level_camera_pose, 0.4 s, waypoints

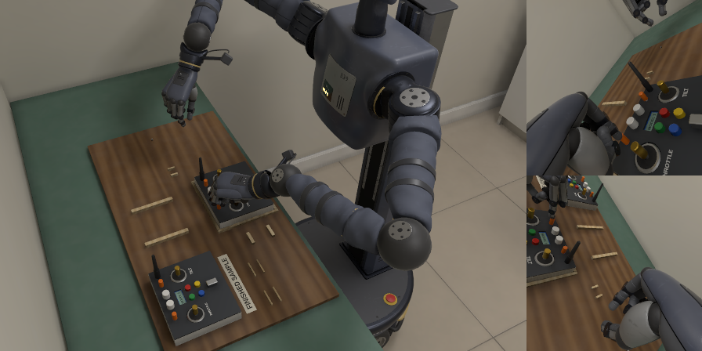R -205 880 1134, -1 100 0, -47 -1 -88, 7, tips 15 31 124, 16 63 126, 7 43 74, -10 40 66, -22 39 60. L -94 947 887, -33 94 12, 88 35 -33, 0, tips 21 -44 80, 16 -54 126, 6 -44 75, -10 -40 66, -22 -39 59. Base. Camera 1018, 1 69 72, 100 -1 0
R449720533499600500453499412007t500500500i500500500m500500500r500500500l500500500 L477737472467594512588535467000t500500500i500500500m500500500r500500500l500500500 B500500500

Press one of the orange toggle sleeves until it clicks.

R448720533500600500453500412007i499499500l500500499 L476740471471595510590531468000i501510497m500500501r500500501
